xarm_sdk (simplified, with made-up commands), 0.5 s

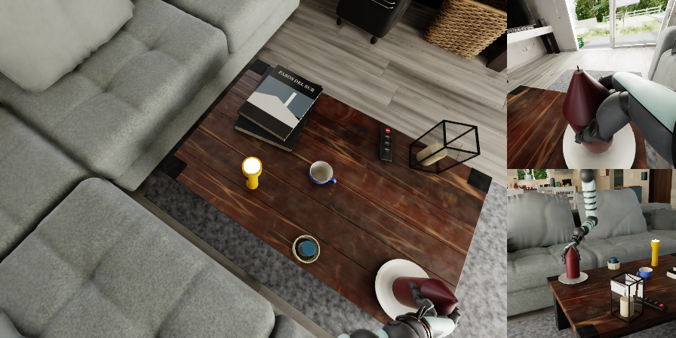R -72 -419 523, 34 -60 -72, -87 -50 0, 87, tips 15 3 125, 26 106 122, 5 103 125, -15 99 122, -39 98 105. Base. Camera 249 -26 1272, 32 -17 -93, -47 -88 0
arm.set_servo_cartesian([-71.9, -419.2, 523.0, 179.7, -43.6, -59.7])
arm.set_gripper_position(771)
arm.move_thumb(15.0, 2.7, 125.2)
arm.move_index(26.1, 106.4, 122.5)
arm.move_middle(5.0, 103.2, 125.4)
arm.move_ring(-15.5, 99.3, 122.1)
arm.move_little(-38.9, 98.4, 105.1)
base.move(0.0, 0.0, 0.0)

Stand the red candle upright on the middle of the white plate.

arm.set_servo_cartesian([-73.9, -421.0, 502.8, 179.7, -43.6, -60.2])
arm.set_gripper_position(641)
arm.move_thumb(19.9, 32.7, 123.2)
arm.move_index(26.1, 97.4, 125.5)
arm.move_middle(4.0, 89.4, 126.2)
arm.move_ring(-16.5, 98.3, 122.1)
arm.move_little(-38.8, 98.7, 105.5)
